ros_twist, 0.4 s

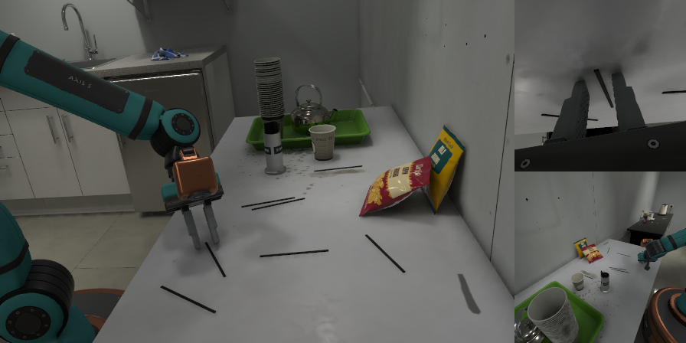R 422 145 16, 44 -41 -80, 67 74 0, 25. Camera 857 -414 431, -44 81 -38, 89 44 -11

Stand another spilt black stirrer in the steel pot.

twist: {linear: {x: 0.000, y: 0.000, z: 0.002}, angular: {x: 0.00, y: -0.01, z: 0.00}}
gripper: {position: 0.000}
